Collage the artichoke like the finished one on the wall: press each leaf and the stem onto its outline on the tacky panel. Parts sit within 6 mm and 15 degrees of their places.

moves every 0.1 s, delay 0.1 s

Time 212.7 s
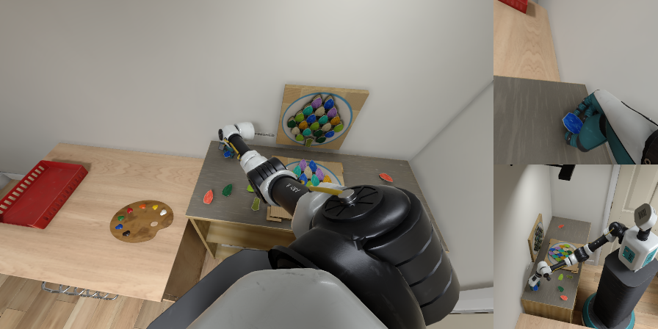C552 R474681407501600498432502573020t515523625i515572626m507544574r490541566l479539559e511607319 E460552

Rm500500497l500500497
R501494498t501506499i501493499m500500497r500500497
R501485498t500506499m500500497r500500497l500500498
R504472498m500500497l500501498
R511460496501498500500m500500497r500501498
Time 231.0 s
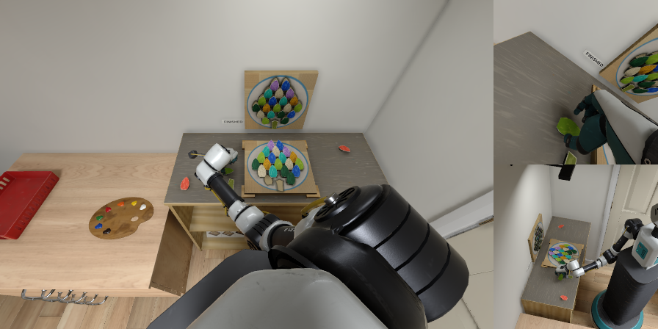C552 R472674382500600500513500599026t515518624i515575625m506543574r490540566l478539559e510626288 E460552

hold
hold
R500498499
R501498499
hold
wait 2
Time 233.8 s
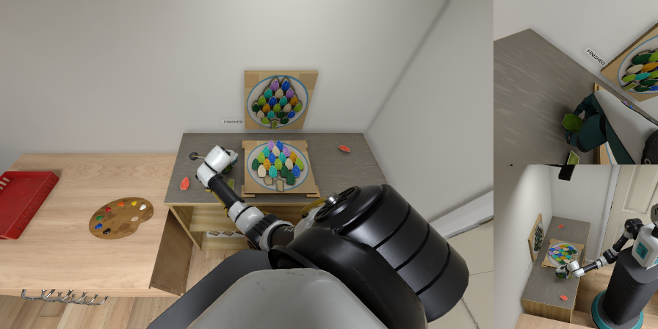C552 R473673382500600500511500599017t515524624i515570625m506543568r490540561l479539556e512627287 E460552

R525477492500473500500
R529488490500467500500
R530494490500464500500
R530497489500463500500
R530498489500464500500
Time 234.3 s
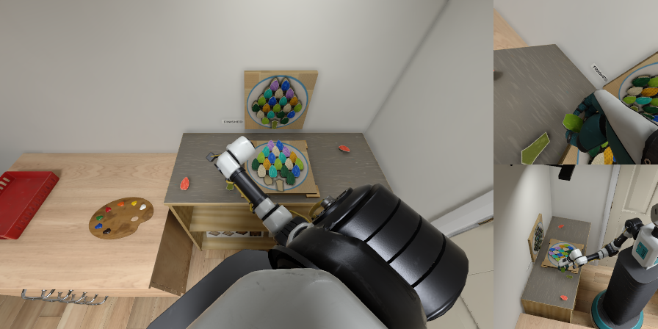C552 R485665378501600500463500593016t515525624i515570625m506543568r490541561l479540555e538627288 E460552

R529498489500464501500
R529498489500464501500
R530499490499464501500
R531499490499464500500
R531499491499464500500
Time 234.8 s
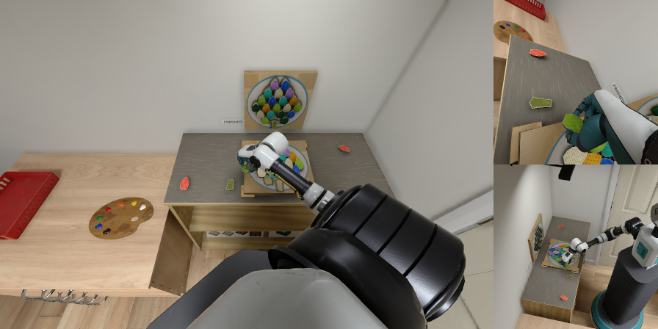C552 R499665373500600500416500555016t515525624i515569625m506543568r490541561l479540555e568612296 E460552

R531498491500464500500
R531500491500464501500
R530501491500465501500
R527505492499469500500
R522506494499474500500
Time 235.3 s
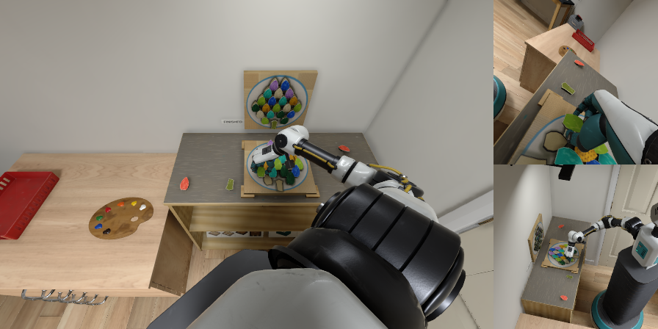C552 R514666368500600501400500498015t515526624i515569625m506543568r490541561l479540555e578598305 E460552

R513507496499483500500
R506505498500491500500t501503500m500501499r500501499
R502503498
Ri500496500
hold
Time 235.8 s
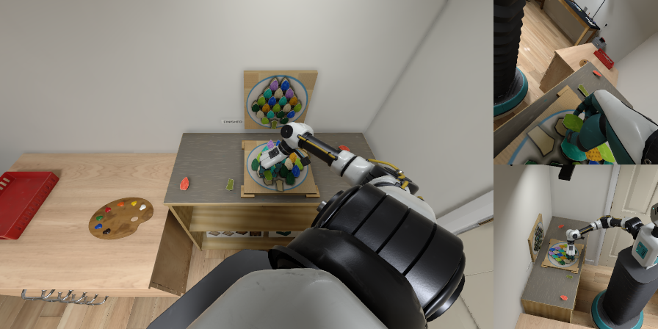C552 R519669366499600500403499477016t516526624i515569625m506544567r490542560l479540554e576599306 E460552

Rt500504499
Rt500505499i500495499
R499503500
R499510500t500503500m500500501
R499516500i501496500r500500501
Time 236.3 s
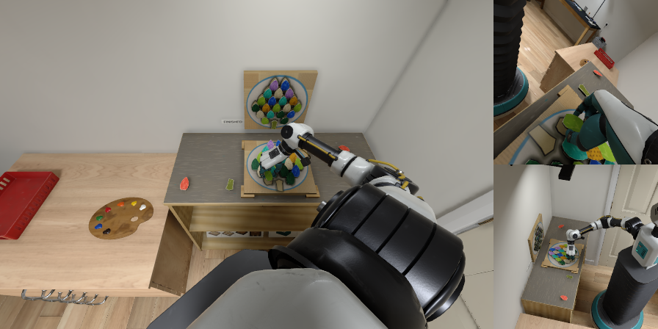C552 R519670367500600500403500477015t516526624i515568625m506544567r490542560l479540554e575600306 E460552

R499516500
R499511500t500503500i500498500m500500502l500500501
R499505499500500499500t500502499r500499501
Ri500499499m500500502r500499502l500500502
Rt500501499m500500502l500499502
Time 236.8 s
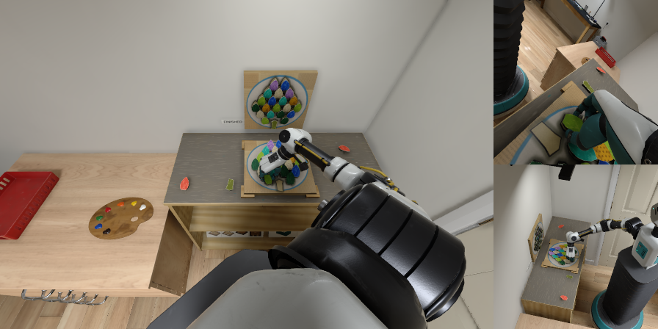C552 R519676367500600500403500477015t516526624i515569626m506544569r491541561l479540555e571604305 E460552

Rt500501500m500500502r499500502
Rt500503500i500497500m500500502
Rt500505499i500495499m500499500r499500500
Rm500500498r500500498l501501499
R499499499t500504499r500501498l501501498
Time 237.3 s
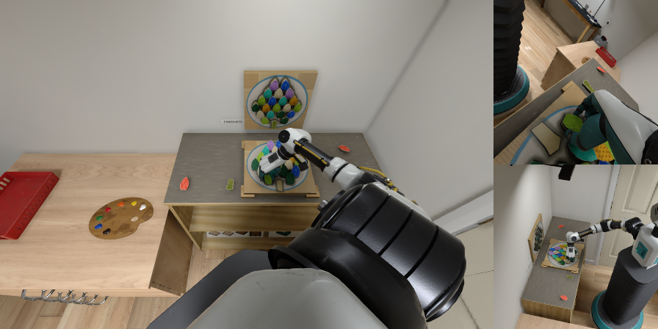C552 R519676367500600500403500478014t516526624i515568625m506543570r490541563l478539557e571604305 E460552

Rt500503500
Rt500505499m500500499
R499498499m500500499r500500499l500500499
Rt500504499
Rt500503500i501497500
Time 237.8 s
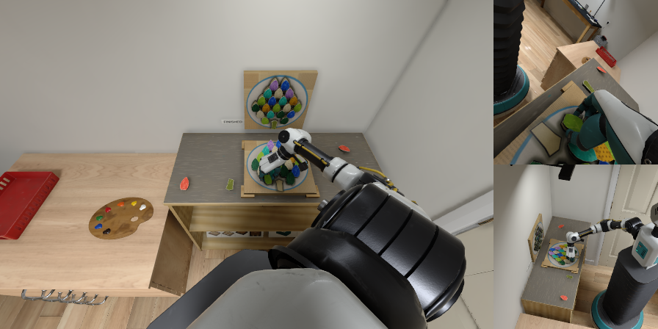C552 R519676367500600500403500478014t515527624i515568625m507544568r490541561l478540555e571604305 E460552

Rt500501500i500499500
Rt500499500i500501500r500500501l500500501
Rt500497500i500503500
Rt500495500i500505500
Rt500493500i500506500m500500502r500500502l501500501
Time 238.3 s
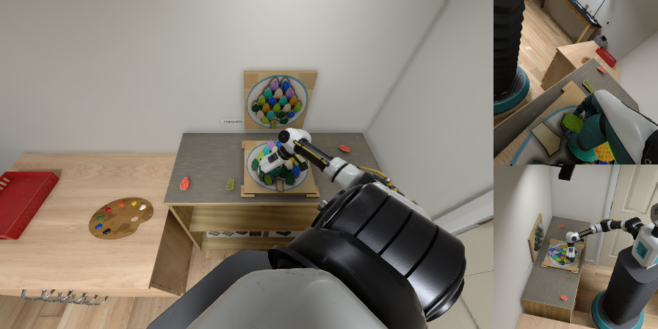C552 R519676367500600500403500478019t515524624i515571625m507544568r490541561l478540556e571604305 E460552

Ri500504500m500500505l501499503
Rr500500502
Rm500500504r500500502
Rr500500502l500500501
Rl500500501
R499497499r500499501
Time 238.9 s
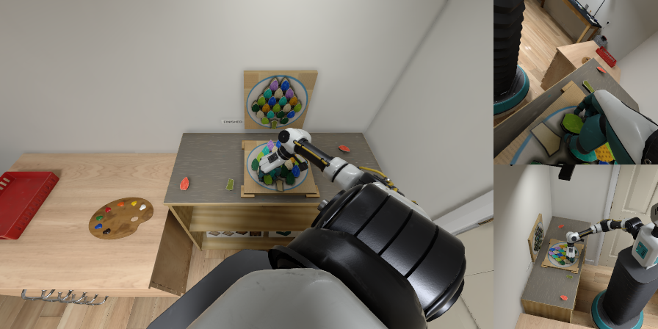C552 R519676367500600500403500478026t515518624i515575625m507543574r490541565l479539559e571604305 E460552

R499495499r500499501
R499490500
R498485500
R491479499498502500500
R480477498495505499500
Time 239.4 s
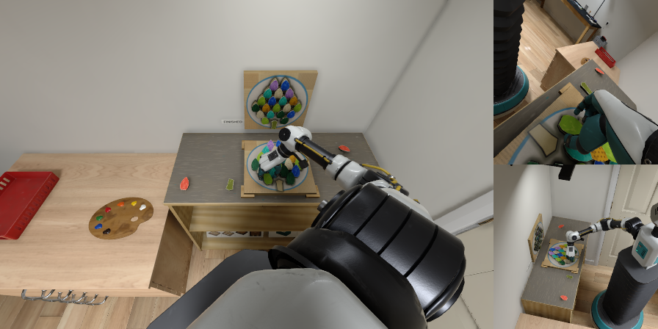C552 R518671367500600499402500478026t515518624i515575625m507543574r490540566l479539559e573602306 E460552

R461479499490509498500
R444486500486513498500
R432495500482516498500
R430504499481517499500
R436512499483515500500
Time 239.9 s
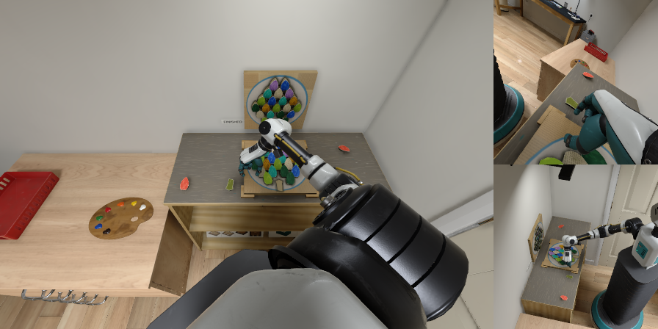C552 R493666366500597475400500500026t515518624i515575625m507543574r490540566l479539559e550613309 E460552

R448518498487512500500
R468518499492508500500
R485515499
R496508499
hold
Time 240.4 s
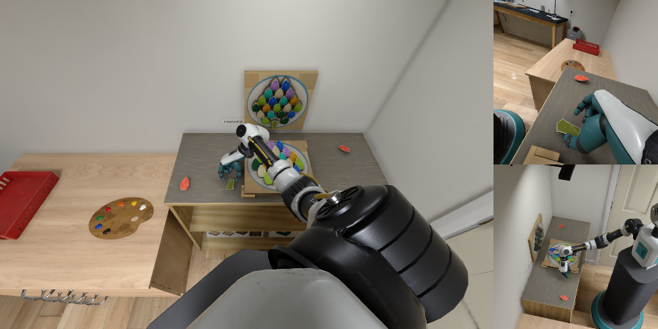C552 R478674365496593463401501512026t515518624i515575625m507543574r490540566l479539559e533616310 E460552

R500498499
R500498499500500500500
hold
hold
R501507497
R501515497500501500500
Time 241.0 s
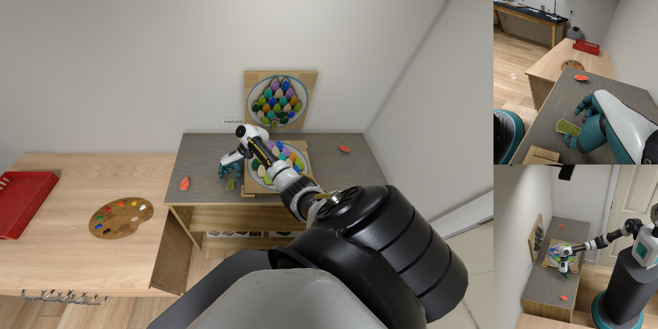C552 R478674365496593463401500512026t515518624i515575625m507543574r490540566l479539559e533616310 E460552

R501518497
R500514498
R500508498
hold
hold
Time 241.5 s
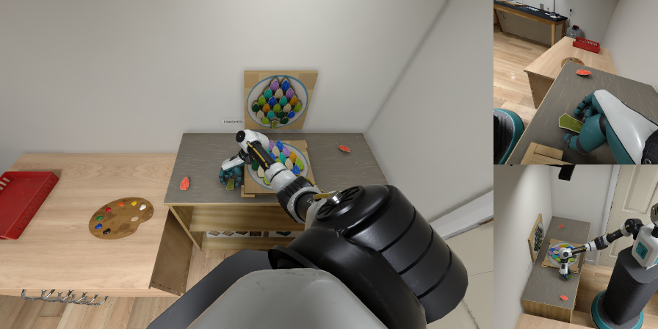C552 R478682364496593462401500513026t515518624i515575625m507543574r490540566l479539559e530616310 E460552

hold
Rt499500500
Ri500501500
R501499499
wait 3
Rt499511500i500488500
hold
R500499499t500502500i500498500
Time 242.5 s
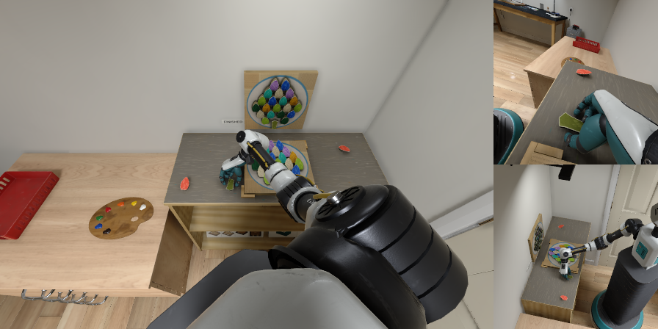C552 R479681365496593463401500513015t515525625i515568626m507543574r490540566l479539559e531616310 E460552

Rt500506499i500495499m500500498r500501498l500500499
R499494499t500506499i501495499m500500497r500500497l501500497
R499485499m500500497
R501472499500502500500t500504499i500497499m500500497r500500497
R505462498500507500500m500500497l500501498
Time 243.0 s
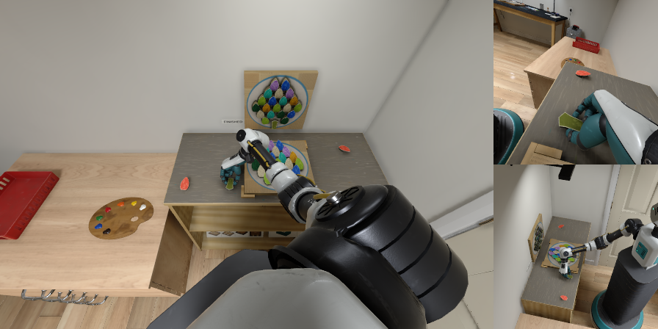C552 R479677365496593463401501513012t515528624i515566625m507544571r490540563l479539557e533617309 E460552

R510462498500514500500r500501498
R516472497500523500500
R519483496500529501500
R521492495500533501500
R522496496500534500500
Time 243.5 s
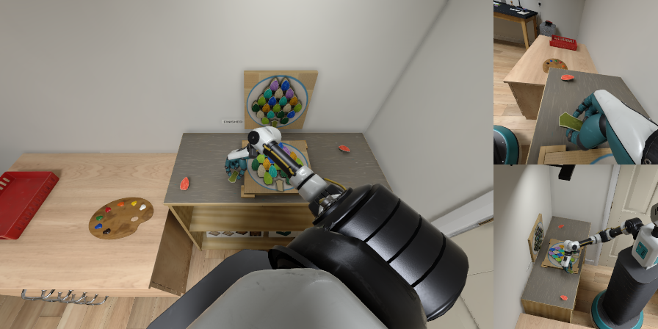C552 R485665364482593468413500549012t515528624i515567625m507544569r490541561l479540555e557616301 E460552

R522499496500535500500
R521499496500535500500i501495499m500500499
R521499495500535501500r500501499
R521498495500535501500l500500499
R521499495500535500500t500504499
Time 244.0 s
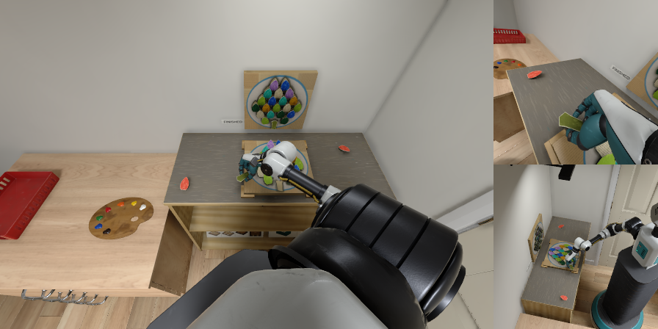C552 R496665363467593483454500589012t515528624i515566625m507544568r490542560l479540555e573613287 E460552

R520499496500535500500
R520500496500535500500
R520500496500535500500
R520500496500535500500
R520500497500535499500
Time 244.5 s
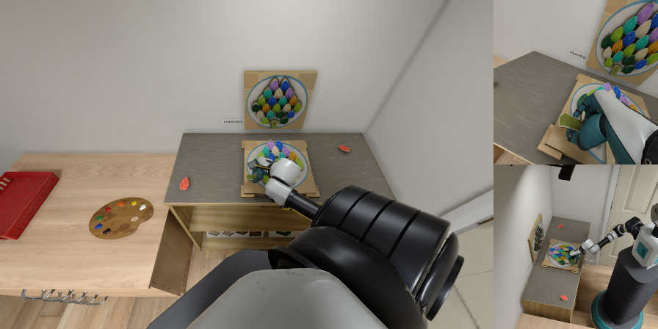C552 R506665362462592504510500600012t515528624i515566625m507544568r490542560l478540554e573617273 E460552

R520500497499535499500
R519500497499536499500
R519500497500536500500
R518500497500535500500
R519500497499535499500
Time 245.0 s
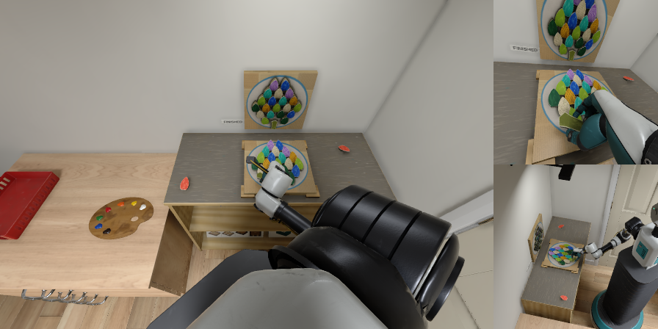C552 R516665361470592524563500578012t515528624i515566625m507544568r490542560l478540554e563624265 E460552

R518500497499535499500
R518500497499535499500
R518501497499535500500t501505499i500496499
R518501498500535500500
R516503498500533499500
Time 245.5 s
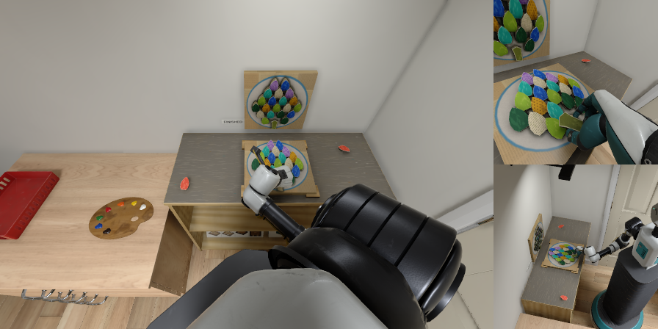C552 R526665361488592536595501530012t515528624i515566625m507544568r490542560l478540554e551629268 E460552

R514506498499529499500
R510507499499521500500
R506506499499511500500
R502504499500505500500
R500501499
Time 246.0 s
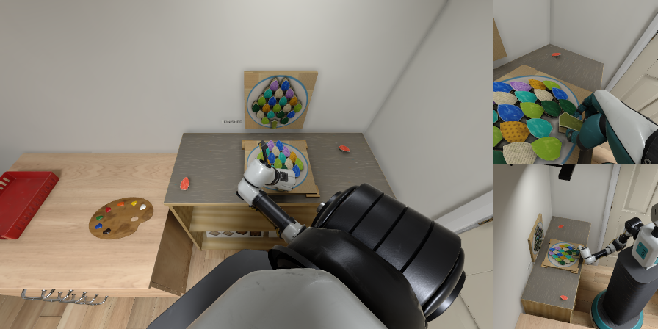C552 R532669360500593537600500500012t515528624i515566625m507544568r490542560l478540554e546629273 E460552

hold
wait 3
R498498500
hold
hold
R499499500
